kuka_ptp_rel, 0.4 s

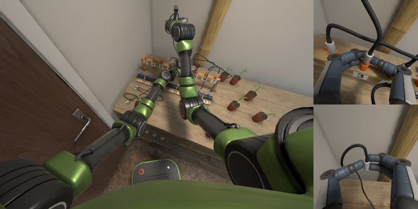R joints -2 41 93 15 -59 82, 856 -238 1252, 88 -43 -21, -42 -90 11, 5, tips 0 -11 128, 12 11 130, -12 12 130. L joints -34 41 50 71 -30 35, 771 -267 1003, 88 -36 -31, -33 -93 13, 3, tips 0 12 129, 12 0 128, -12 -15 132. Torso joints 618. Base. Camera 104 -11 1608, 50 -7 -86, -13 -99 0

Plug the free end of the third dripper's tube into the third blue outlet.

R: PTP_REL {A1 0.09, A2 0.08, A3 -0.32, A4 0.14, A5 0.17, A6 -0.09}
R: GRIP(0.0)
L: PTP_REL {A1 0.00, A2 0.28, A3 -0.60, A4 0.39, A5 0.08, A6 -0.45}
L: GRIP(24.9)
L: SET_thumb({thumb_x 0.0, thumb_y 11.8, thumb_z 4.0})
L: SET_index({index_x 0.0, index_y -11.9, index_z 2.0})
L: SET_middle({middle_x 0.0, middle_y -10.5, middle_z 1.8})
